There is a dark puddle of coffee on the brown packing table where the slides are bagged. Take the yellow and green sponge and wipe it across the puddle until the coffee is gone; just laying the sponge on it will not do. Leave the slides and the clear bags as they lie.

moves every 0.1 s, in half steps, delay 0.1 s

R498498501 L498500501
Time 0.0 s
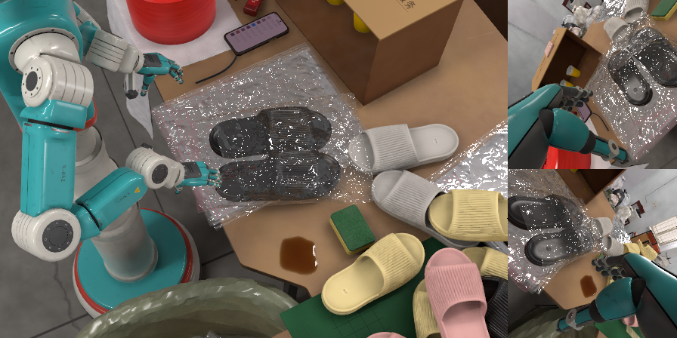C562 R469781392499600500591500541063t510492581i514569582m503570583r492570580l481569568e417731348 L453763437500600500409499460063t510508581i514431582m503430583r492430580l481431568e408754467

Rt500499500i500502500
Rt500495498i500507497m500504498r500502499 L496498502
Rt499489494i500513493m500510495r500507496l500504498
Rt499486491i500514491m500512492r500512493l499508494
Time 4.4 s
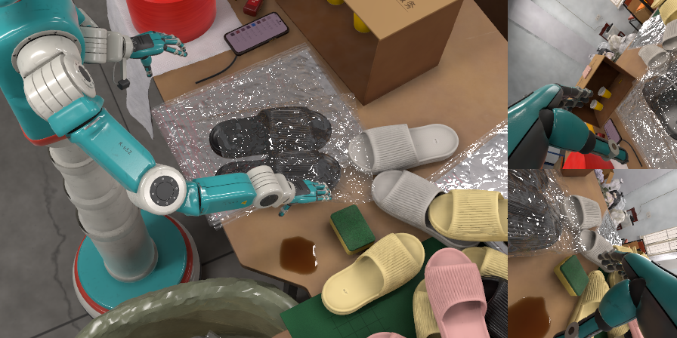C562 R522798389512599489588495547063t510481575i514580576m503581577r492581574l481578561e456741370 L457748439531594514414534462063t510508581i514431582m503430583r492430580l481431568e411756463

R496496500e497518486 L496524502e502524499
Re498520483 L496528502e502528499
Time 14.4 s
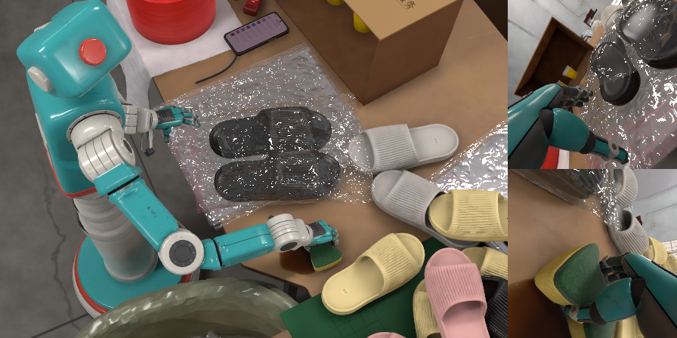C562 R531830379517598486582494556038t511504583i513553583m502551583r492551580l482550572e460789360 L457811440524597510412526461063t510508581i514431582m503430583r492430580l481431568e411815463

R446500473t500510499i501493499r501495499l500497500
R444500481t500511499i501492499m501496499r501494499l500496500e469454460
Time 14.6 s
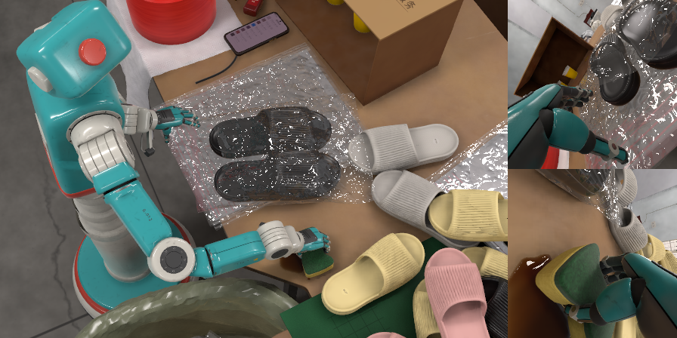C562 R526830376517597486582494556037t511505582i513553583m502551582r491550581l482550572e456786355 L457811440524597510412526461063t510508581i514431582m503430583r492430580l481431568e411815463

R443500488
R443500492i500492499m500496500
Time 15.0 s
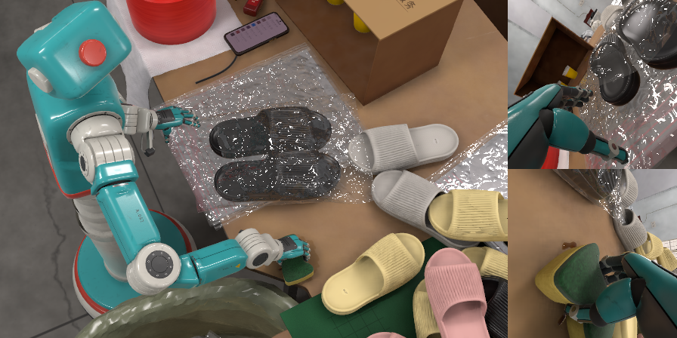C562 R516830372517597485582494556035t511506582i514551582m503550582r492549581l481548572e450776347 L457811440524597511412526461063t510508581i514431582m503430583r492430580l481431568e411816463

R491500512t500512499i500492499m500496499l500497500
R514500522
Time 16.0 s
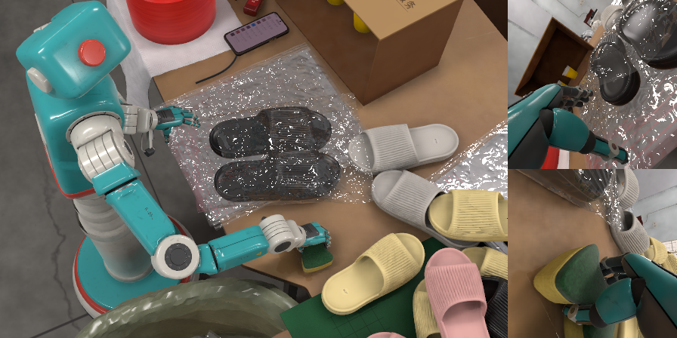C562 R530830380516598485582495556034t512504582i513548582m502547582r491546581l482546572e460787358 L457811440524597511412526461063t510508581i514431582m503430583r492430580l481431568e411816463

R553470526500510500500
R556476526501512497500
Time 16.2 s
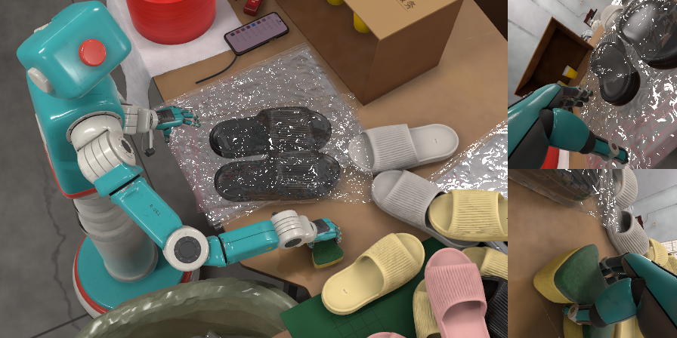C562 R536829382516598485583495556034t512504582i513548582m502547582r491546581l482546572e465788364 L458811440524597511412526461063t510508581i514431582m503430583r492430580l481431568e411816463

R556492526501510497500
R544508522500508500500
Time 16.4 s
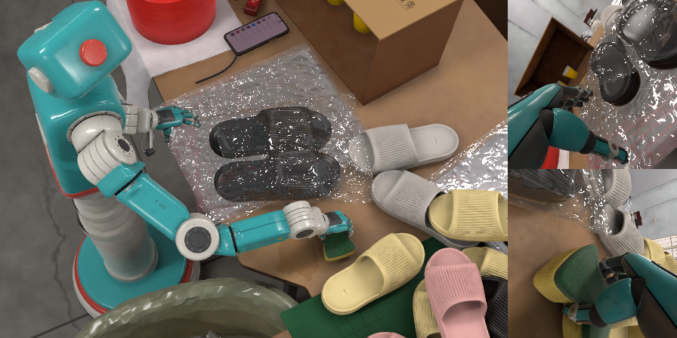C562 R542827385516598485585494552034t512504582i513549582m502547582r491546581l482545572e470788370 L458811440524597511412526461063t510508581i514431582m503430583r492430580l481431568e411816463

R528516517500506500500
R509514509
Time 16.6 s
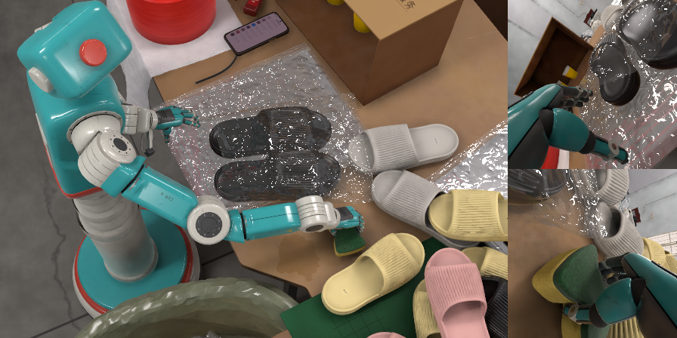C562 R548827388515598485587494549034t512504582i513549582m502547582r491546581l482545572e475786378 L458811440524597511412526461063t510508581i514431582m503430583r492430580l481431568e411816463

R499504503499502498500
hold
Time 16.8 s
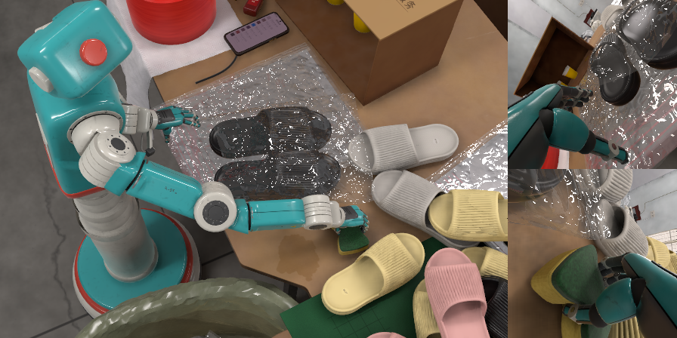C562 R549829389515598485587494548034t512504582i513549582m502547582r491546581l482545572e477785382 L458811440524597510412526461063t510508581i514431582m503430583r492430580l481431568e411816463

hold
hold
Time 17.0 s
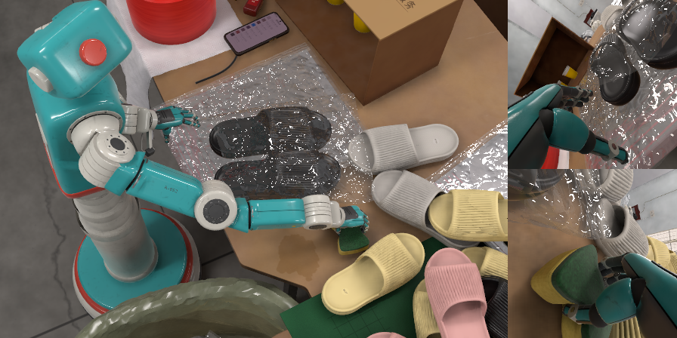C562 R550829388515598484588494548034t512504582i513549582m502547582r491546581l482545572e477785383 L457811440524597511412526461063t510508581i514431582m503430583r492430580l481431568e411816463

hold
hold
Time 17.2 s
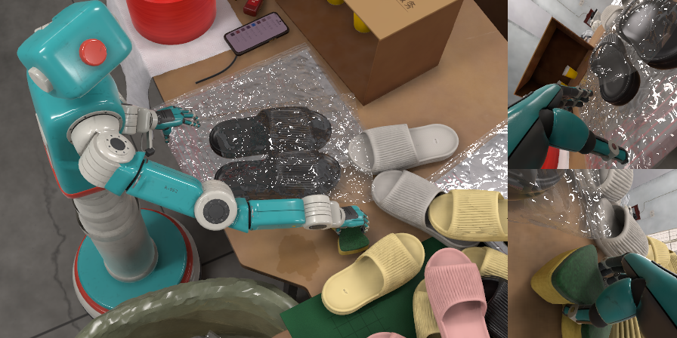C562 R550829388515598484588494548034t512504582i513549582m502547582r491546581l482545572e477785383 L457811440524597511412526461063t510508581i514431582m503430583r492430580l481431568e411816463

R491496500
hold
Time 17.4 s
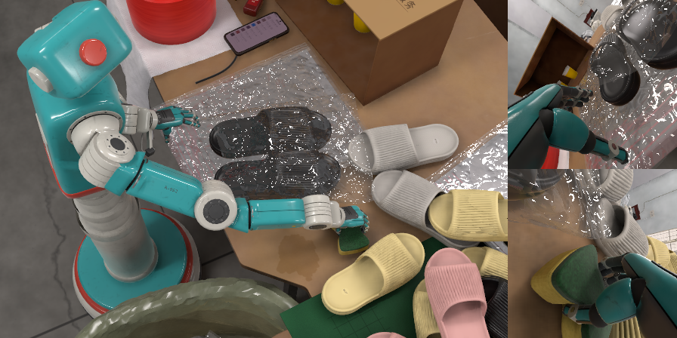C562 R550829388515598484588494548034t512504582i513549582m502547582r491546581l482545572e477785383 L457811440524597511412526461063t510508581i514431582m503430583r492430580l481431568e411816463

hold
hold
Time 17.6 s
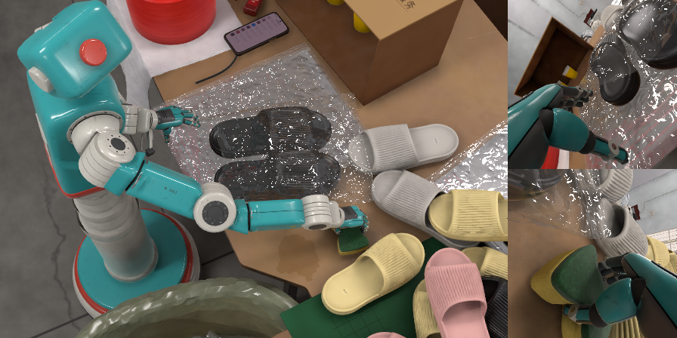C562 R549829388515598484588494548034t512504582i513549582m502547582r491546581l482545572e477785382 L458811440524597511412526461063t510508581i514431582m503430583r492430580l481431568e411816463

Rm500498500r501498500l500499500
Rt498506500i501502501m500506501r500505501l499506500
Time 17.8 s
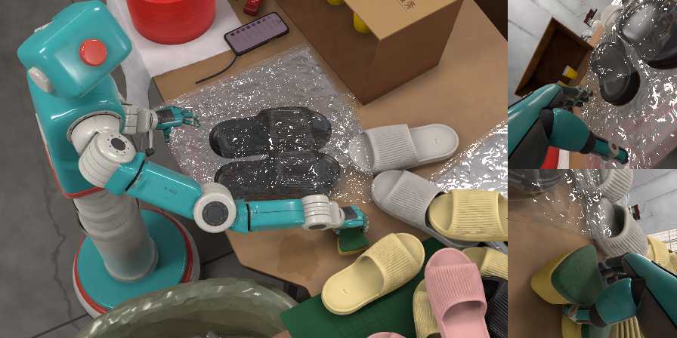C562 R549829388515598484588494548034t512504582i513549582m502547582r491546581l482545572e477785382 L457811440524597511412526461063t510508581i514431582m503430583r492430580l481431568e411816463

Rt498492499i501517500m500519500r500519500l499517498
Rt498483496i501525496m500525497r500527496l499525493
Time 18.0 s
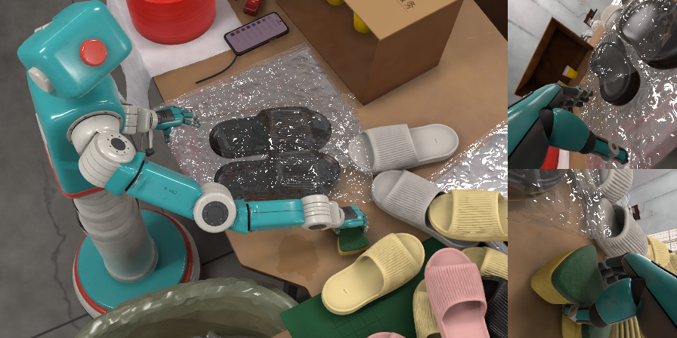C562 R549829388515598484588494548036t512504582i513550583m502549583r492548581l481547572e477785382 L457811440524597511412526461063t510508581i514431582m503430583r492430580l481431568e411816463

Rt499485496i500521495m500520497r501523495l501519493
Rt499488495i500514494m500512496l502511494
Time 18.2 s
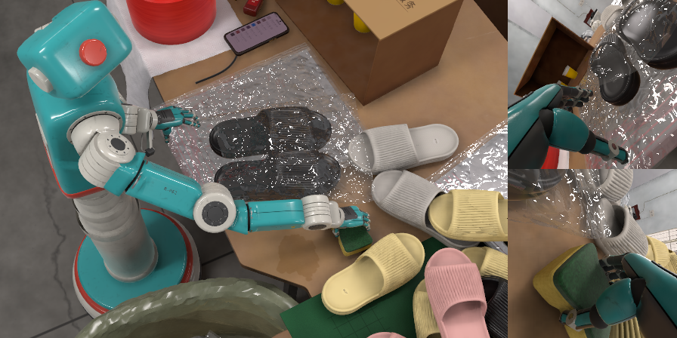C562 R549829388515598484588494548060t510495581i514565582m502564582r491563581l480562570e477785382 L457811440524597511412526461063t510508581i514431582m503430583r492430580l481431568e411816463

Rt500496498i500504498m500505498r500505498l501506496
Rl500503498
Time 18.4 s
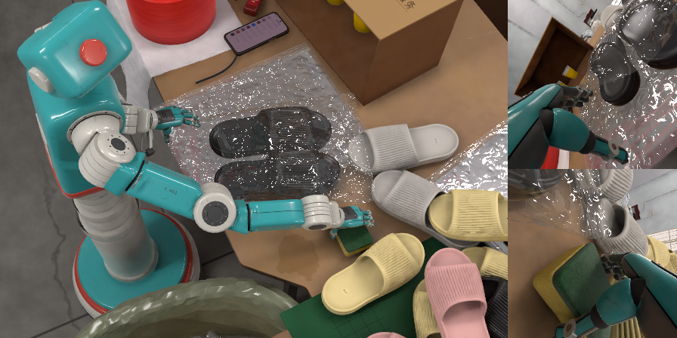C562 R549829388515598484588494548063t510486578i514576578m502574580r492575577l482571566e477785382 L458811440524597511412526461063t510508581i514431582m503430583r492430580l481431568e411816463

R494494501t501501501i500498501
R492474502
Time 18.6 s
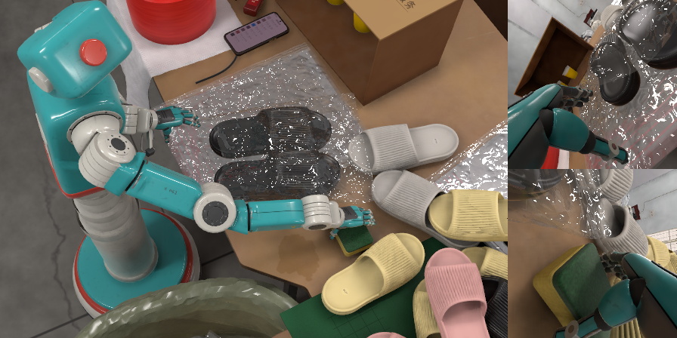C562 R549829388515598484588494548063t510485577i514577578m502576579r492577577l482574563e477785382 L457811440524597511412526461063t510508581i514431582m503430583r492430580l481431568e411816463

R490450503
R480422502t499501500
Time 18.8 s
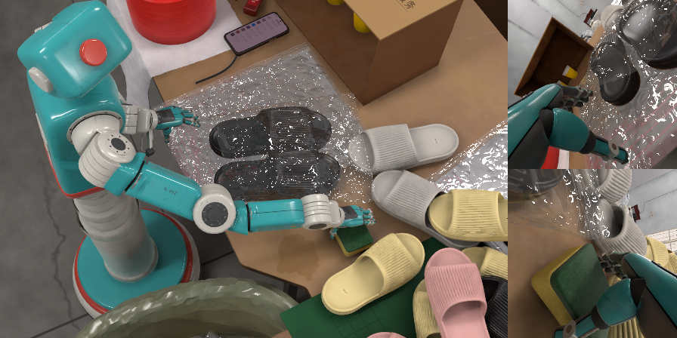C562 R549828389515598484588494548063t511485578i514576578m502576579r492577577l482574563e476786380 L458811440524597511412526461063t510508581i514431582m503430583r492430580l481431568e411816463

R468404504
R453400505
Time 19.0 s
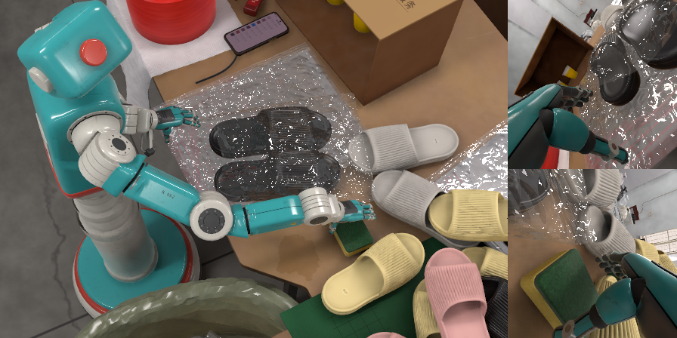C562 R548820389515598484588494548063t511485578i514576578m502576579r492577577l482574563e475785376 L458811440524597511412526461063t510508581i514431582m503430583r492430580l481431568e411816463

R443408509
R446426509
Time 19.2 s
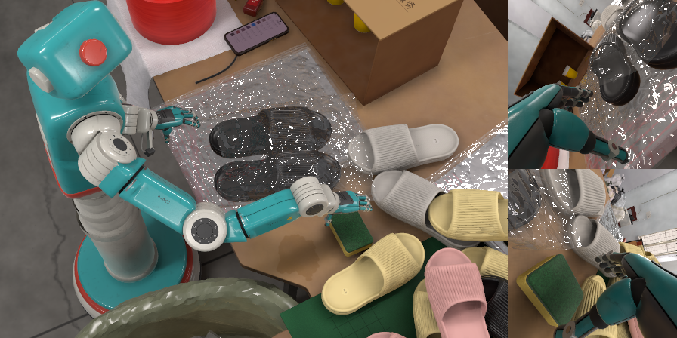C562 R544810389515598484588494548063t510486578i514576578m502576579r492577577l482574563e472783370 L457811440524597511412526461063t510508581i514431582m503430583r492430580l481431568e411816463

R458446507
R477472504
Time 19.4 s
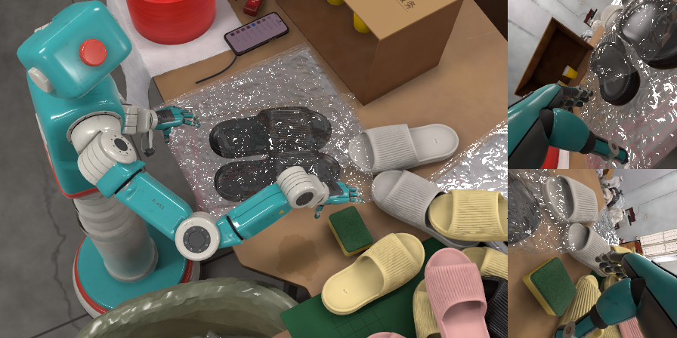C562 R538802390516597484588494548063t510486578i514576578m502576579r492577577l482574563e470781365 L457811440524597511412526461063t510508581i514431582m503430583r492430580l481431568e411816463

R489490501
hold
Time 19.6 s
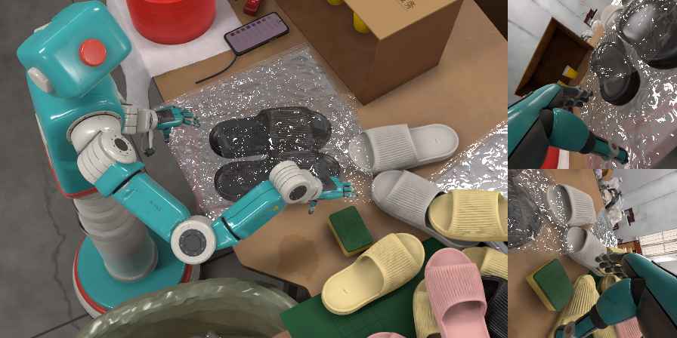C562 R535798390515598484588494548063t510486578i514576578m502576579r492577577l482574563e469779363 L457811440524597511412526461063t510508581i514431582m503430583r492430580l481431568e411816463

hold
R498498501
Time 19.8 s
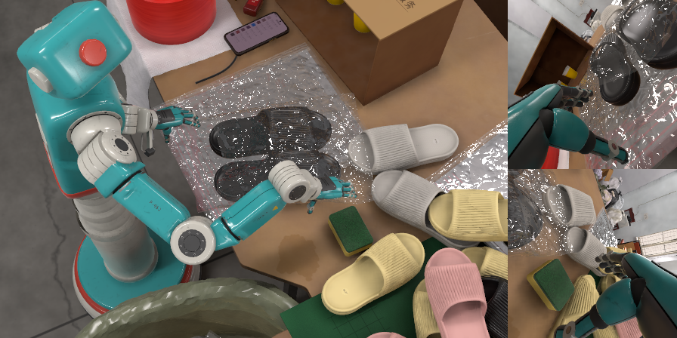C562 R535798390515598484588494548063t510486578i514576578m502576579r492577577l482574563e469779363 L458811440524597511412526461063t510508581i514431582m503430583r492430580l481431568e411816463

hold
hold
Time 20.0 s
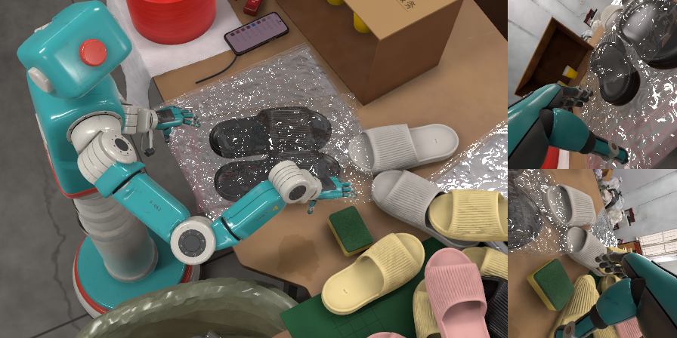C562 R535798390515598484588494548063t510486578i514576578m502576579r492577577l482574563e469779363 L457811440524597511412526461063t510508581i514431582m503430583r492430580l481431568e411816463

hold
hold
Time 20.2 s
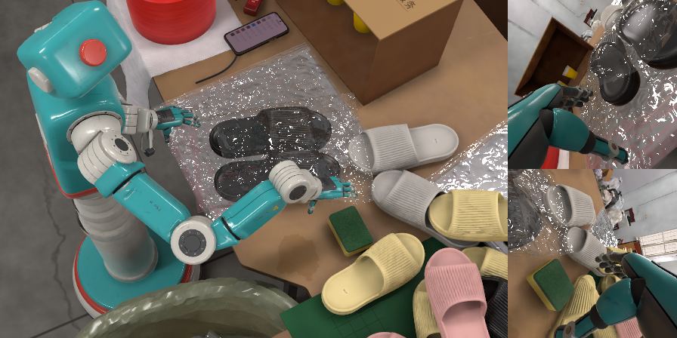C562 R535798390515598484588494548063t510486578i514576578m502576579r492577577l482574563e469779363 L457811440524597511412526461063t510508581i514431582m503430583r492430580l481431568e411816463

hold
hold
